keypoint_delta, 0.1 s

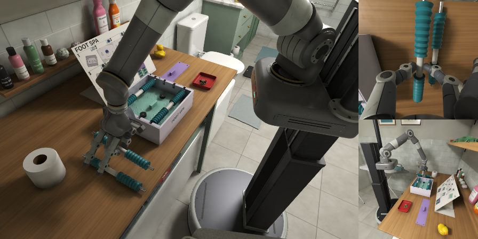R -173 641 511, -5 100 -7, -53 -8 -84, 12, tips 0 -15 175, 30 126 155, 0 21 178, -30 126 155. Base. Camera 731, 4 69 72, 100 -6 0

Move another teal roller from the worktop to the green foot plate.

R517456532493499490500501515t500508497i500500500m500488496r500500500 B500500500
